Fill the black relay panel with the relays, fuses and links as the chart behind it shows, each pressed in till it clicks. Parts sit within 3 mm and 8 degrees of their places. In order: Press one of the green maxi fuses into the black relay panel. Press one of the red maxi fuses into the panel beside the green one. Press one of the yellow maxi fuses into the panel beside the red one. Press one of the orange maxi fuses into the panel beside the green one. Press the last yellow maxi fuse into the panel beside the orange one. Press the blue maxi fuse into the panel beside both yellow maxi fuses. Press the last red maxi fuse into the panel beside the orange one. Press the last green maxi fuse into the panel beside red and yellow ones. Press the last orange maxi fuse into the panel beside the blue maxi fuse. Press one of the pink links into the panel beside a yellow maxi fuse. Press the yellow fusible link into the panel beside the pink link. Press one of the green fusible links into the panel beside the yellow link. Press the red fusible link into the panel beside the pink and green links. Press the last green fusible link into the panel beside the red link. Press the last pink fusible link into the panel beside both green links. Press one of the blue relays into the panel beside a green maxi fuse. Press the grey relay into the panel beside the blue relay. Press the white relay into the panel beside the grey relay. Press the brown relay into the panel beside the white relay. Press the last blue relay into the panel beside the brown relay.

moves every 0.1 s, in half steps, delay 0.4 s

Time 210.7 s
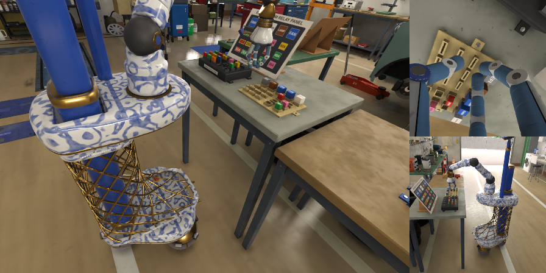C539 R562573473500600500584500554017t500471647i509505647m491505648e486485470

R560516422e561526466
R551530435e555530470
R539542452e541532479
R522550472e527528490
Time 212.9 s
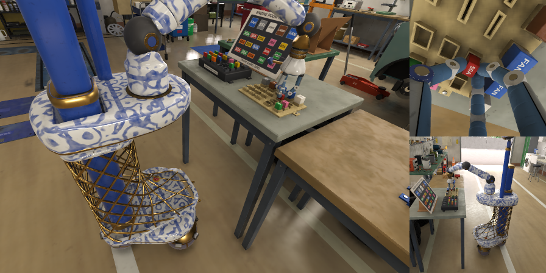C539 R590590438500600500584500554009t500476646i506503646m494503647e516500457

R498460501
R498444504
R490430514e474470504
R478424528e462466512
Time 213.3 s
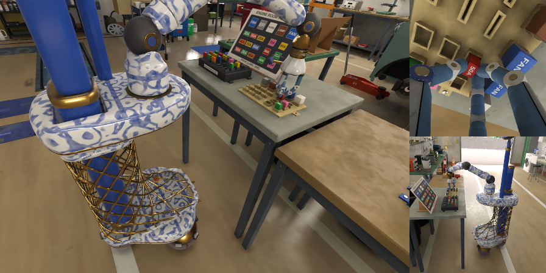C539 R590589438500600500584500554007t500477646i505503645m495503646e516499457

R459442552e450464522
R445464570e439468531
R437482584e434472534
R435494585e436480533
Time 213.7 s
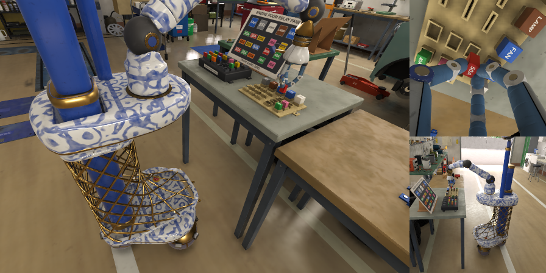C539 R589578440500600500584500554007t500477646i505503645m495503646e512494457

R434500584e437484532
R434500586e439488531
R435500585e442490527
R436500583e444492523
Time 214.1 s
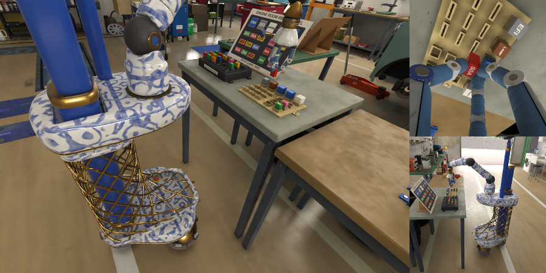C539 R578569454501600500584499554007t500477646i505503645m495503646e499486463

R434500584e444496521
R435500585e448498519
R435500585e450500517
R438500581e454504517
